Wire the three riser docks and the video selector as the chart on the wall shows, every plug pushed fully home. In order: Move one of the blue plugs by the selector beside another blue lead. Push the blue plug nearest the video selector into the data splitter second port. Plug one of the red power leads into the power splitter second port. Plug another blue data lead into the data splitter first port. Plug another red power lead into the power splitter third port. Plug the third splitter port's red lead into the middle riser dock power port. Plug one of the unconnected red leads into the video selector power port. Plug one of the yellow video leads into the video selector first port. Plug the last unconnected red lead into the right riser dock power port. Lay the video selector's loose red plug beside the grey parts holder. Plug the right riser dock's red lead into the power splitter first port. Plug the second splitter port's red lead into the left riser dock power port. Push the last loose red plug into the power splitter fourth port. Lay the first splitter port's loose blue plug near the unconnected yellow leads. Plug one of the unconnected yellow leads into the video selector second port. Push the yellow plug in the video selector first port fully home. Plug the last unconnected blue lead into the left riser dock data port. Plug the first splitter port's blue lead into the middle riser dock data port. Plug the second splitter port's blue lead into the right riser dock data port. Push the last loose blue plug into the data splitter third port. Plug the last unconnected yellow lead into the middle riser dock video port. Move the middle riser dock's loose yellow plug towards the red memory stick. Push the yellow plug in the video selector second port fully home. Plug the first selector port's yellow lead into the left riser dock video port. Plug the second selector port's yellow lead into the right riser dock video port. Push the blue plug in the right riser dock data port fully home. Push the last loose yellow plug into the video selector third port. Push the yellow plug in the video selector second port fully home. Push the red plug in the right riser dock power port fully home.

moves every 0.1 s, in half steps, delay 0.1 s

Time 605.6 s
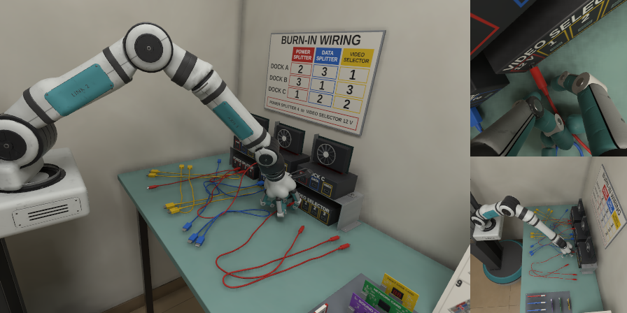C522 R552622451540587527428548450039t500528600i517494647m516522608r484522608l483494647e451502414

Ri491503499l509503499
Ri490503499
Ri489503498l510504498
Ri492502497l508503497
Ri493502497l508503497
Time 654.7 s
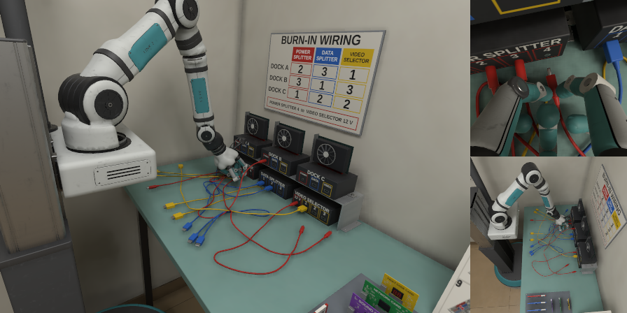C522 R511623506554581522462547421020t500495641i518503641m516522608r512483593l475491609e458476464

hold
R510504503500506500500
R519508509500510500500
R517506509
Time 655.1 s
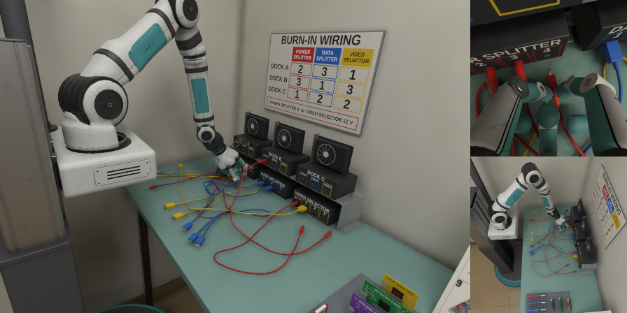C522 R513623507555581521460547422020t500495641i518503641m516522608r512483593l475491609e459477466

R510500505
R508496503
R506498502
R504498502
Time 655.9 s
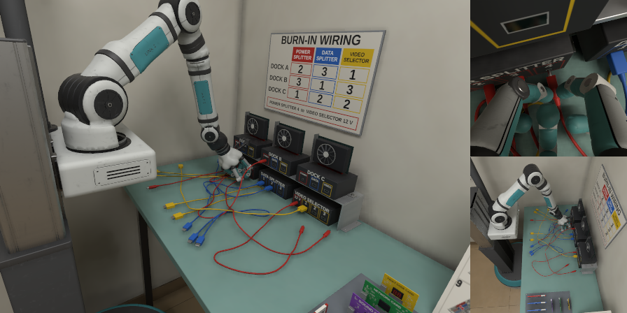C522 R516624509555581520458547422019t500496640i518504641m516522608r512483593l475491609e460478466

hold
hold
hold
hold
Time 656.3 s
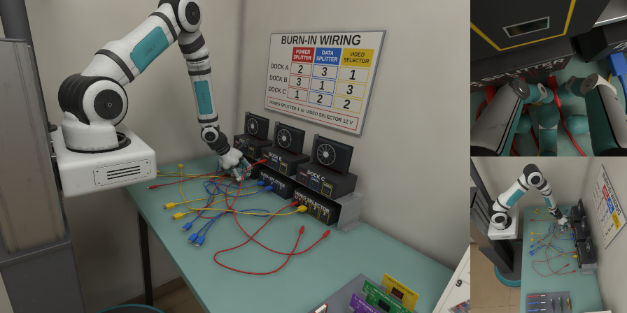C522 R516624509555581520459548422018t500497640i519504641m516522608r512483593l475491609e460478466

hold
hold
hold
hold
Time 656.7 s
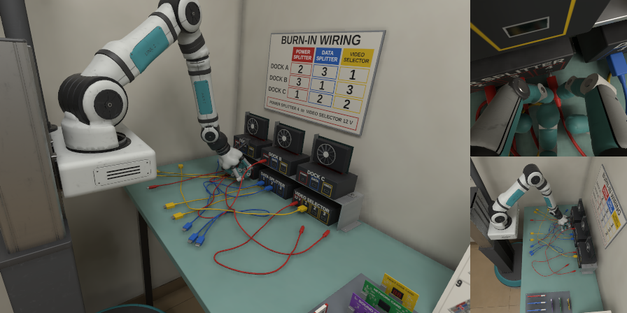C522 R516624509555581520459548422018t500497640i519504641m516522608r512483593l475491609e460478466

hold
hold
R504494502504500496500
R504492506506500494500
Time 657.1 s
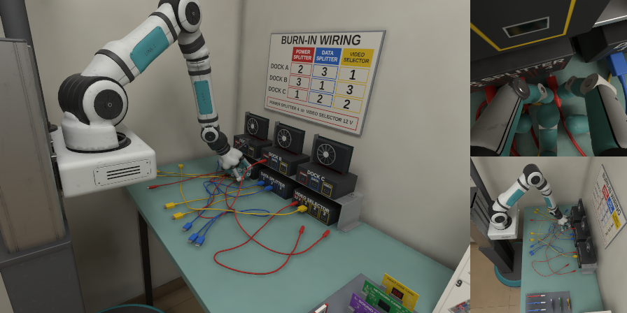C522 R516624509556580520459548423018t500497639i519505641m516522608r512483593l475491609e460478466

R504494506506500494500
R506496506506500494500
R506496506505500492500
R508496505505500492500i483489494
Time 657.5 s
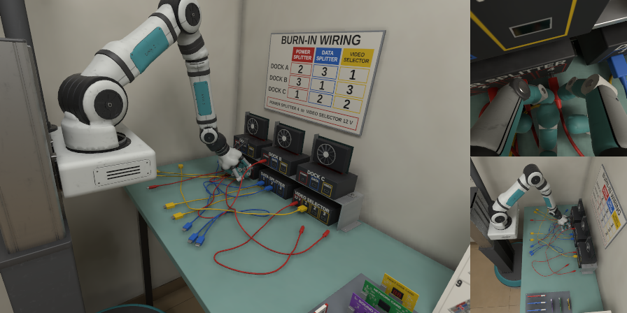C522 R517623510559577523461552424017t500499638i519507640m516522608r512483593l475491609e460479467

R508496505505500492500t500504497
R508494505506500494500
R504496500504498496500
R502494496
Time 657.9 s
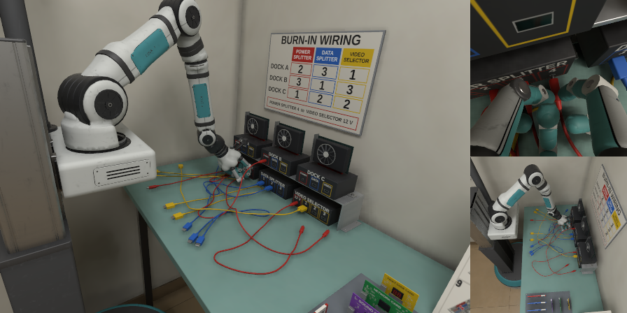C522 R517623510562574525463556426017t500499638i519507639m516522608r512483593l475491609e460480468

R502496496
hold
hold
hold
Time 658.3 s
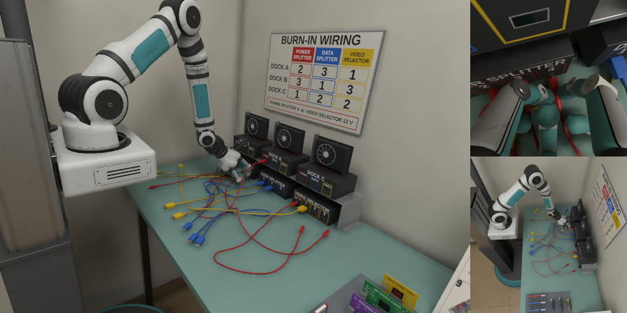C522 R517623510563574525464556426017t500498639i519506640m516522608r512483593l475491609e460480468

Rt500479511i507498499
Rt500482506i506494500
Rt500486502i506493500
R500498498t500485501i506493500
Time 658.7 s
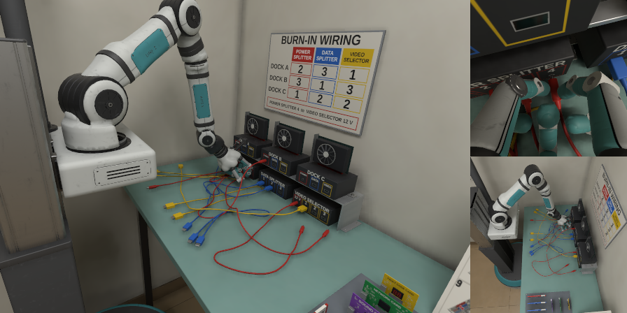C522 R517623510563573526464557426028t500482646i523502640m516522608r512483593l475491609e460480468

Rt500490501i510493503
Rt500489501i511495503
Rt500493500
Rt500495501i504499501
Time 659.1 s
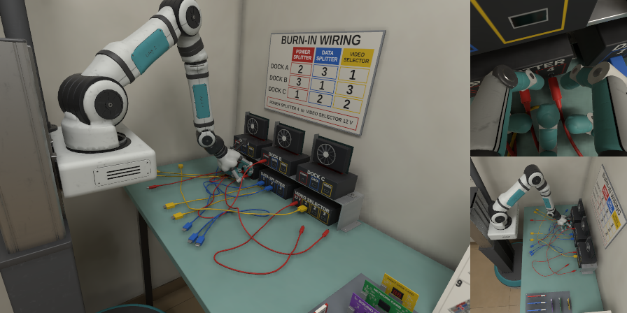C522 R517623510563573526464557426032t500476643i533494642m516522608r512483593l475491609e460480468

Rt500498502
Rt500499503
Rt500499502
hold
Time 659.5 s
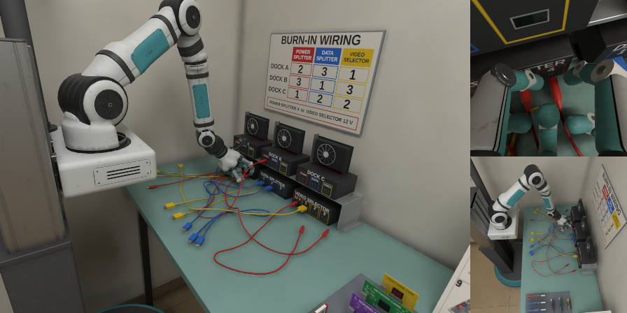C522 R517623510563573526464557426032t500477644i535494643m516522608r512483593l475491609e460480468

R502496498500502500500t500498501
R493486491502504504500t500498502
R485472483505508512500
R480462478508518525500i500499501
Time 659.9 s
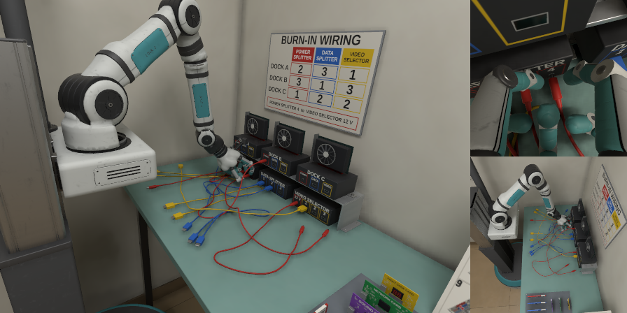C522 R516621509562574526462557427032t500475645i535494643m516522608r512483593l475491609e458477465

R484462475515526535500i499497503
R490466479517526537500i498497503
R494470480517522533500i498497502
R495478486514516525500
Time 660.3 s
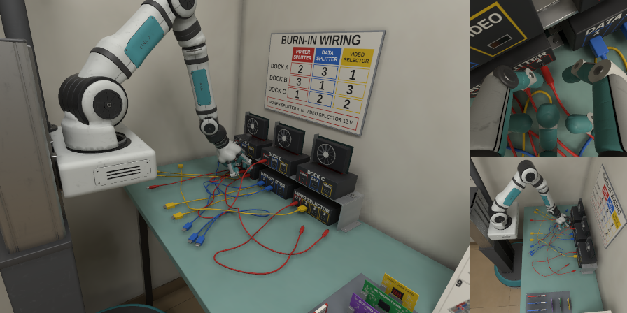C522 R512614505547585525437552442033t500475646i535491646m516522608r512483593l475491609e457467455

R497486490511510515500
R500492494507504507500
R500496496
Ri499500501
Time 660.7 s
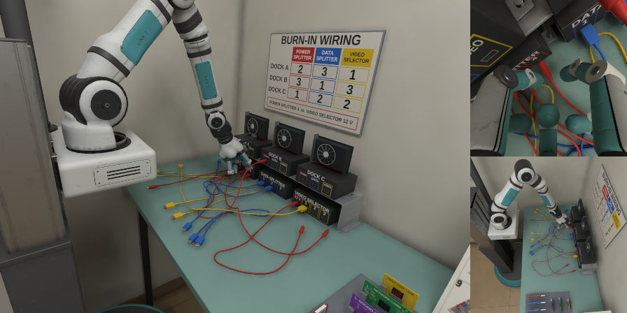C522 R512612503540587528428549450033t500475646i534489646m516522608r512483593l475491609e457465452

hold
Rt500508502i494501491r494509507
Rt500524501i492502465r481527515
Rt500521500r474536514
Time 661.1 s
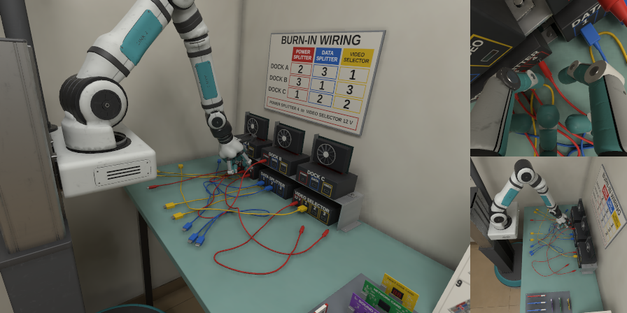C522 R512612503540587528428549450019t500484649i525492633m516522608r505492600l475491609e457465452

Ri500500475r479529510
Rt500506498i503499491r489515505
Ri502500496r497505500
Rr498503499
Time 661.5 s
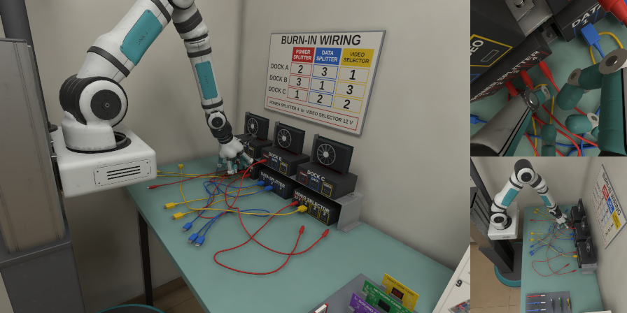C522 R512612503540587528428549450019t500499647i526492609m516522608r486519609l475491609e457465452

hold
hold
Rt500507494i493502502l506503502
Rt500519482
Rt500518482i493502502l506502502
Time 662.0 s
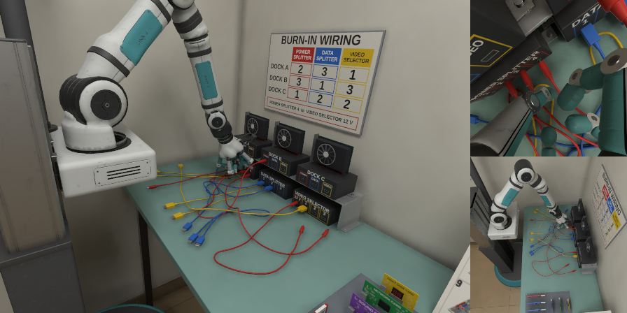C522 R512612503540587528428549450023t500505643i523493610m516522608r484522608l477493610e457465452

Rt500515482i493502502l507502502
Rt500509483i493502502l507502502
Rt500507484i493502501l507502501
Rt500504484i493502501l507502501
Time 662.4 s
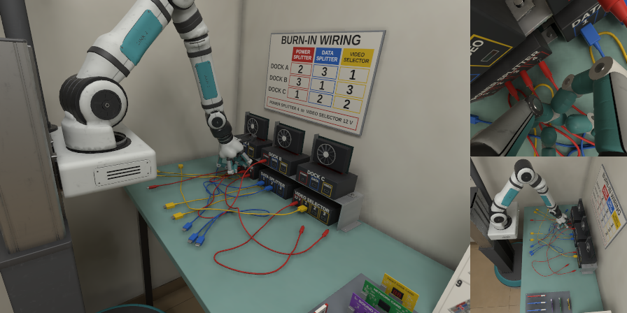C522 R512612503540587528428549450036t500525618i515495613m516522608r484522608l485495613e457465452

Rt500503485i493502501l507502501
Ri493502501l507502501
Ri493502500l507502500
Ri493502500l507502500
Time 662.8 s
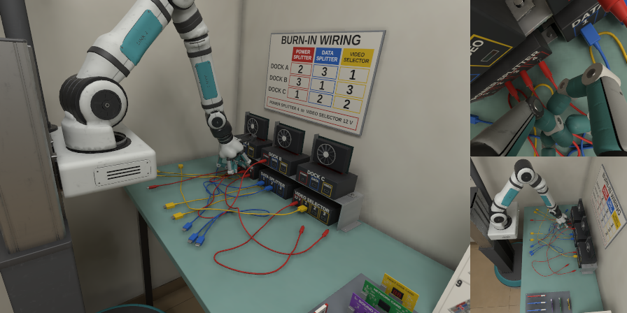C522 R512612503540587528428549450039t500528600i509497616m516522608r484522608l491497616e457465452

Ri493502500l507502500
Ri493502500l507502500
Ri493501501l507501500
Ri494501501l506501501
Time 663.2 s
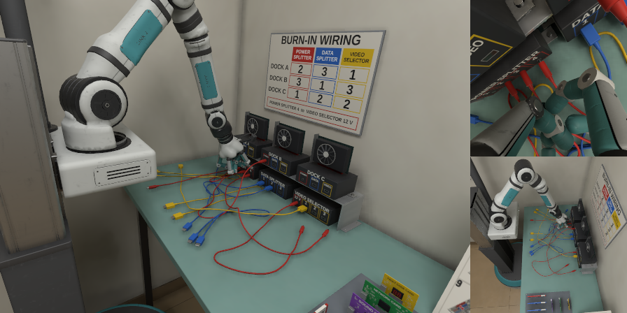C522 R512612503540587528428549450039t500528600i506499623m516522608r484522608l493499624e457465452

Ri495500502l505500502
Ri496500502l504500502
Ri497500503l503499503
Ri498500503l502499503
Ri500499504l501499504
Ri500499504l500499504
Ri501499504l499499504
Ri502499504l498499504
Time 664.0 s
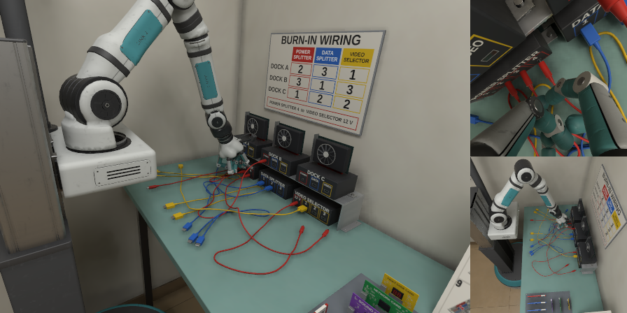C522 R512612503540587528428549450039t500528600i507498634m516522608r484522608l492498635e457465452

Ri503499504l497499504
Ri503499504l497499504
Ri497501502l500500503
Ri503499504l497499504
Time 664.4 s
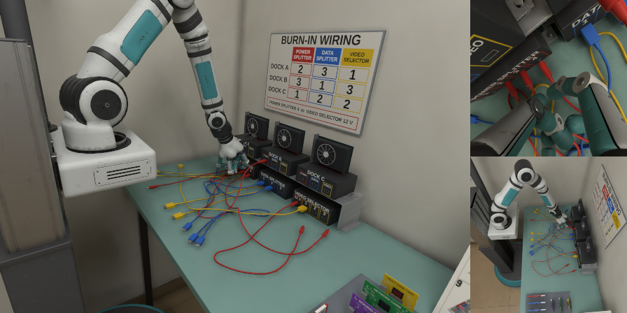C522 R512612503540587528428549450039t500528600i510497639m516522608r484522608l489497640e457465452

Ri504499505l496499504
Ri507498505l495498505
Ri506498505l495498504
hold
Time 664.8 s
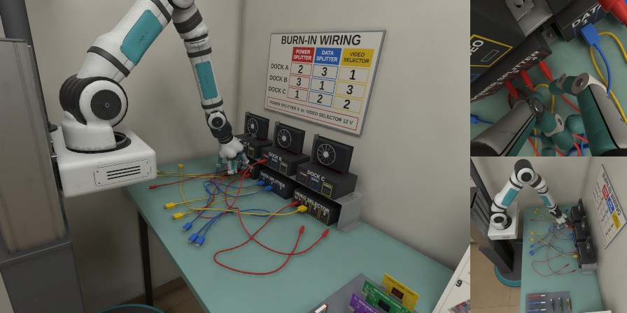C522 R512612503540587528428549450039t500528600i515495645m516522608r484522608l484495646e457465452

hold
hold
hold
hold
R508526499500502500500
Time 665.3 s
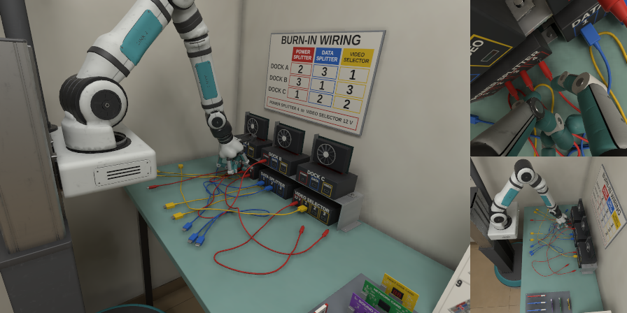C522 R512612503540587528428549450039t500528600i517495647m516522608r484522608l483494646e457465452

R514550503
R512546503498500502500
R506528502
R502516498
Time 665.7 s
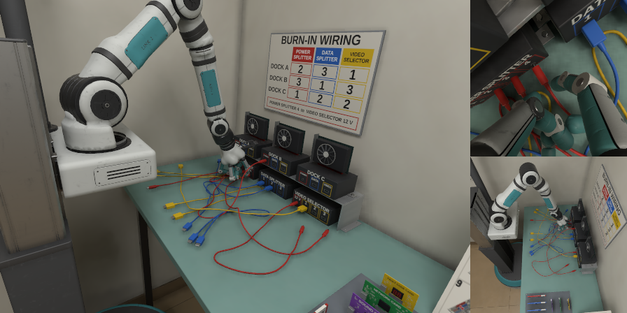C522 R514620504539588527428548450039t500528600i517495647m516522608r484522608l483494646e462472457

R502510498
R502504498
hold
hold
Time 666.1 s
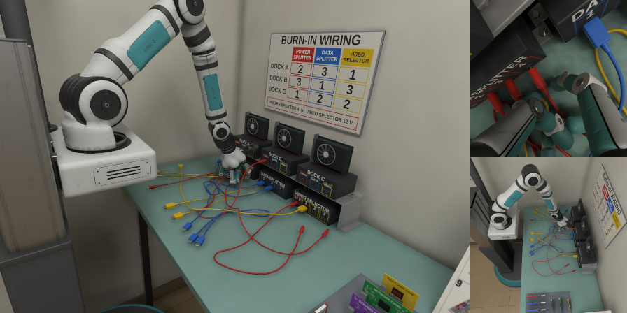C522 R514623504539588527428548450039t500528600i517495647m516522608r484522608l483494646e463473458

R498498498i491503499l509503499
hold
Ri489503498l510503498
Ri492502497l508503498
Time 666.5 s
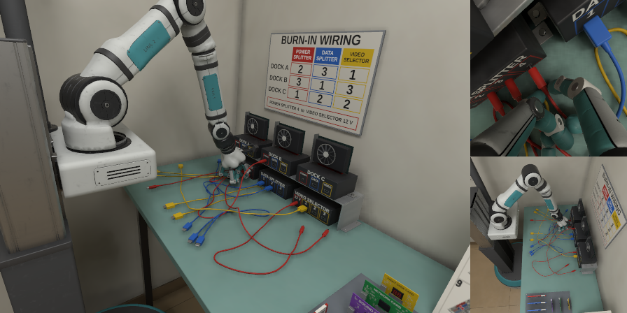C522 R514623504539588527428548450039t500528600i509497646m516522608r484522608l490497646e463473458

Ri493502497l507502498
Ri490503495l511504495
Ri486504492l514504492
Ri483504490l517505489
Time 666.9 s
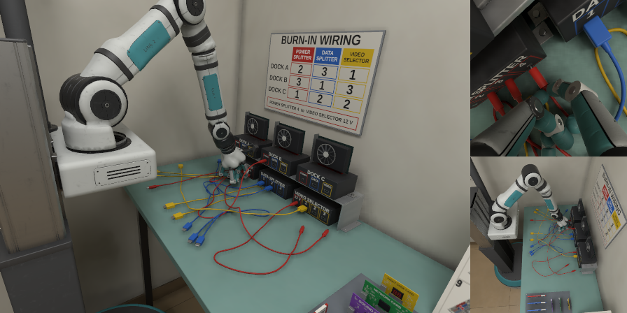C522 R514622505539588527428548450039t500528600i508499646m516522608r484522608l492498646e463473458

Ri481503487l518504487
Ri481502487l519503487
Ri480501487l519502487
hold
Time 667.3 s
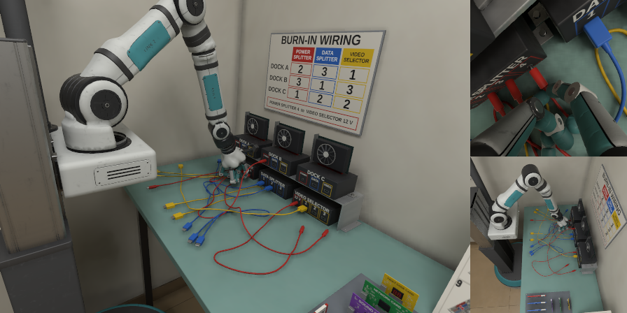C522 R514622505539588527428548450039t500528600i507499646m516522608r484522608l493499646e463473458

hold
hold
R502498498
R502496500
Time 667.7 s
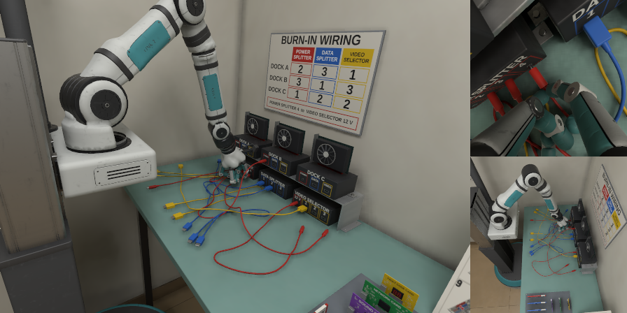C522 R514623504539588527428548450039t500528600i507499646m516522608r484522608l493498646e463473458

R496496496
R489496493
R483498487
R481494485
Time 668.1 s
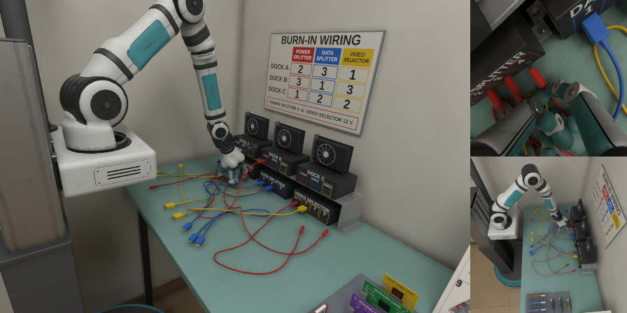C522 R512622503539588527428548450039t500528600i507498646m516522608r484522608l493498646e462473458

R477480484
R475462484502502498500
R479442488502504498500
R487432491500506500500
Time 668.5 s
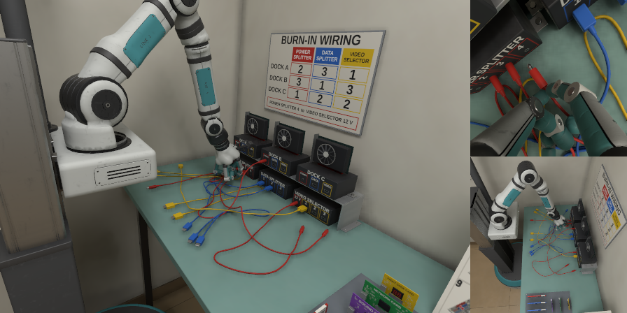C522 R507615501541587527427549452039t500528600i507498646m516522608r484522608l493498646e457466454

R493430493500508502500
R499440492500508500500
R503448490500506500500
R505450490500506500500
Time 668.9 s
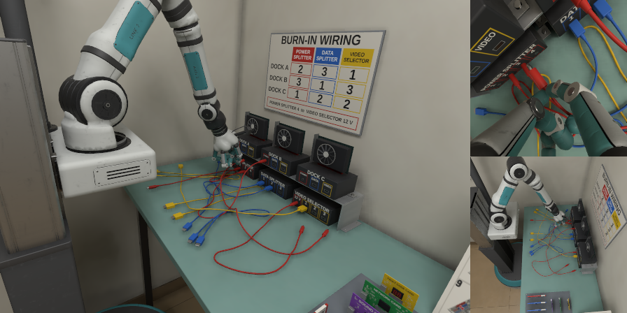C522 R507601499542587525425549456039t500528600i507498646m516522608r484522608l493498646e449457445

R514450477
R529450456498500500500
R541454437500496500500
R548466424502492500500
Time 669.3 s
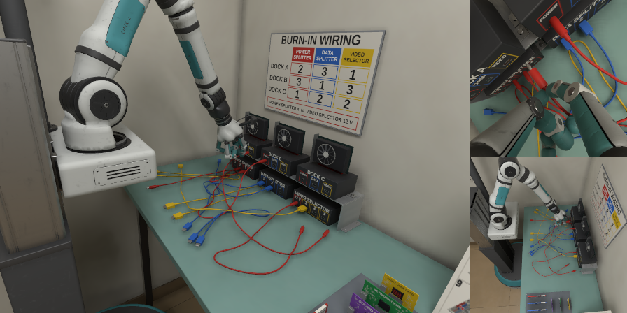C522 R513591491542587525425549456039t500528600i507498646m516522608r484522608l493498646e445452435

R554478417502490498500
R555488415500490498500
R556494417502490498500
R555496415502490496500
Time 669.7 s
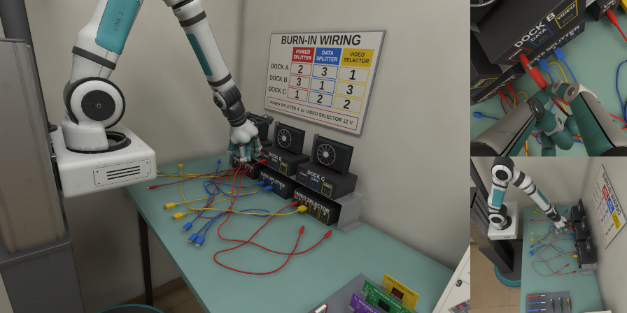C522 R525587473541587529429550451039t500528600i507498646m516522608r484522608l493498646e448450425

R550498422502492494500
R539498441500494498500
R531498457496494502500
R527500462496494504500
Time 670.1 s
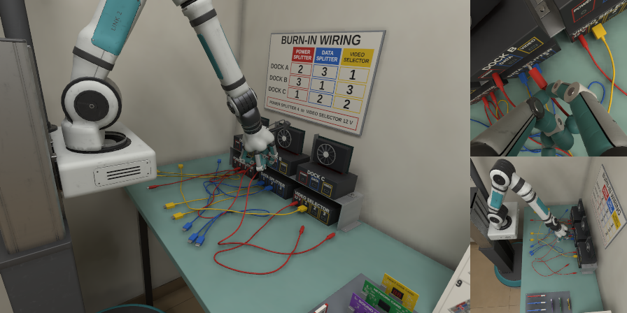C522 R534587460540586532433551446039t500528600i507498646m516522608r484522608l493498646e452451420

R529502458496496504500
R537508441496496502500
R547514430
R544534444500508500500
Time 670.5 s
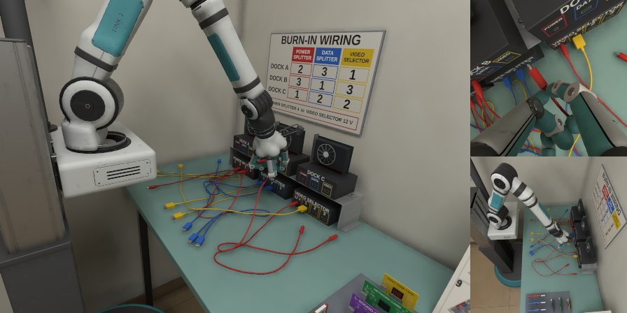C522 R542589448537588531433548443039t500528600i507498646m516522608r484522608l493498646e459454417

R534550469500518500500
R526542494500516498500
R521522508500508498500
R511508507
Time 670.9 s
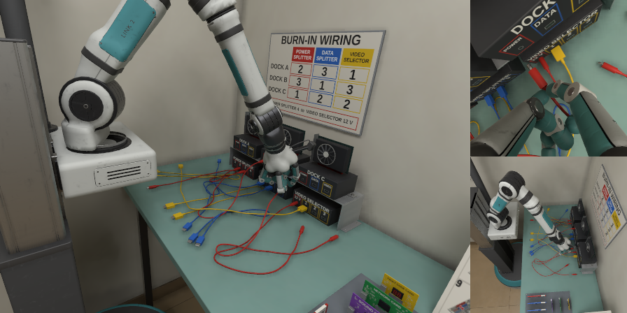C522 R549598445540587528428548450039t500528600i507498646m516522608r484522608l493498646e468459418

hold
hold
hold
hold
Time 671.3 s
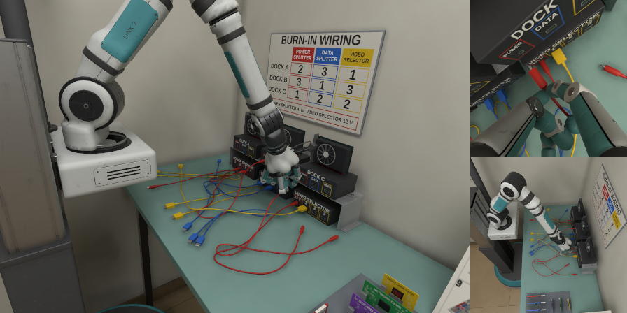C522 R549598445540587528428549450039t500528600i507498646m516522608r484522608l493498646e468459418

hold
R498498500
hold
hold
hold
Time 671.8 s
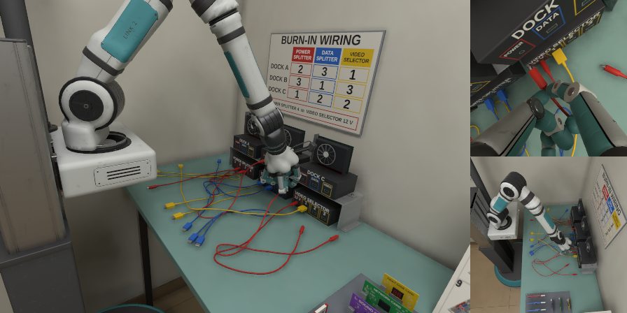C522 R549598445540587528428549450039t500528600i507498646m516522608r484522608l493498646e468459418

R504498506498508502500
R513496515498516504500
R513496517498514504500
R509496509
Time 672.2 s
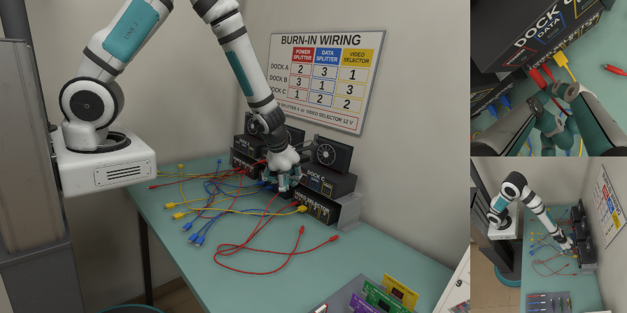C522 R552598448540589523423546456039t500528600i507498646m516522608r484522608l493499646e469460420

R506496504
R504498504
R506498504
R508498501
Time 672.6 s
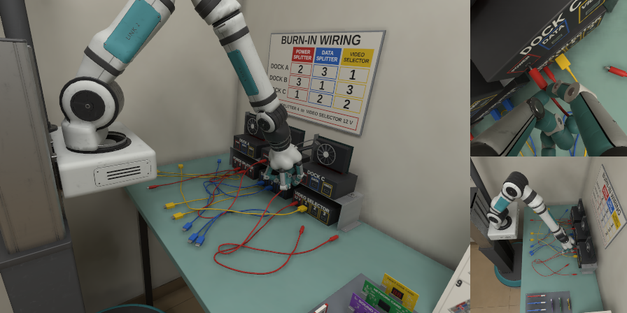C522 R553598449540589523423546456039t500528600i507500646m516522608r484522608l493500646e469460421

R506498502
hold
R502498500
hold
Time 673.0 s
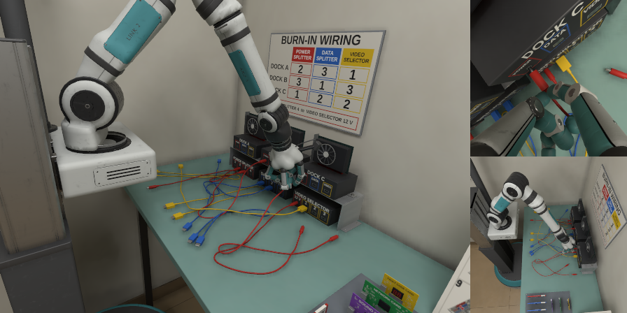C522 R554598449540589523423546456039t500528600i507501646m516522608r484522608l493501646e470461421

hold
R502498502
R506494504
R512490505500500498500
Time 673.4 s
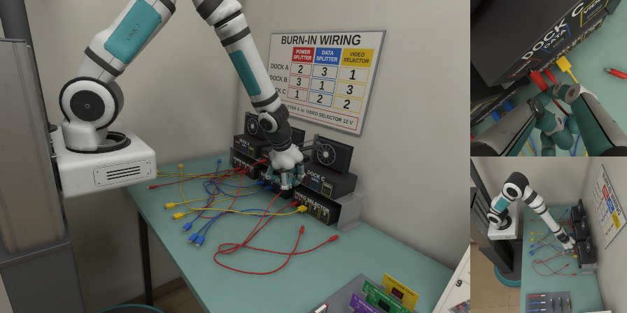C522 R554598449539589523423546456039t500528600i507502646m516522608r484522608l492502646e470461421

R517490509
R519492511
R519492513
R519492513
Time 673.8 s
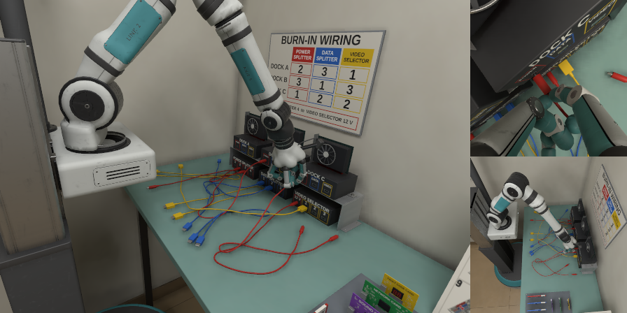C522 R556597451539589523423545456039t500528600i507507644m516522608r484522608l492507644e470461421

R519494509i496489500l505488499
Ri496486499l505486499
R514494505l506486499
Ri494487497
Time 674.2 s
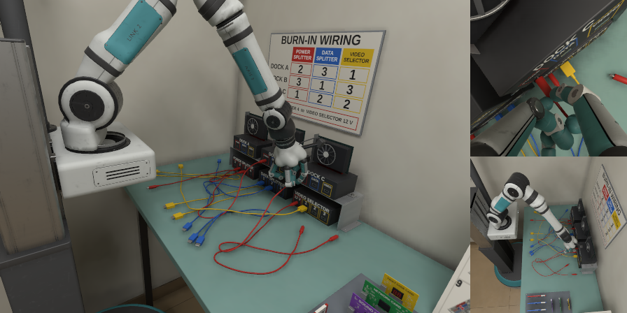C522 R557597451539589522423545456039t500528600i509504645m516522608r484522608l492507643e471462422

Ri491488496l508487499
Ri487489495l509487499
hold
hold
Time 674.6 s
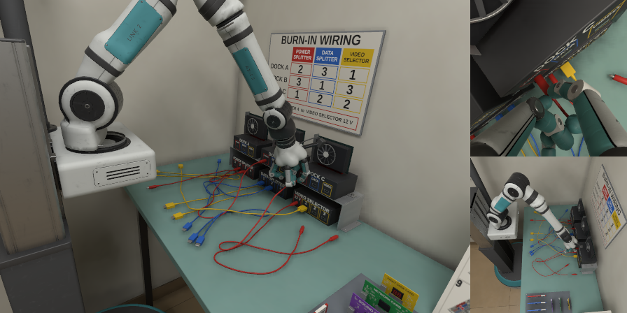C522 R557597451539589522423545456039t500528600i507495645m516522608r484522608l492507645e471462422

hold
hold
R510502501
R510506499
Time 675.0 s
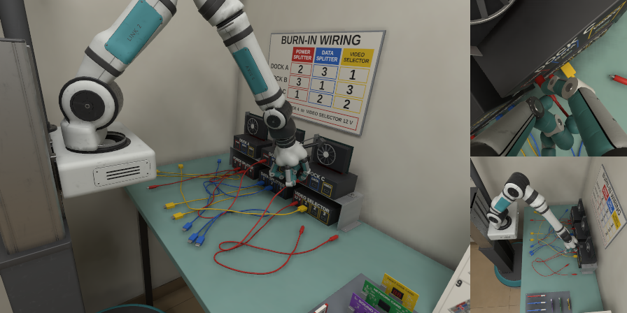C522 R557597451540589522423546456039t500528600i505490645m516522608r484522608l493507644e471462422

R510504501
hold
R510500505
hold
hold
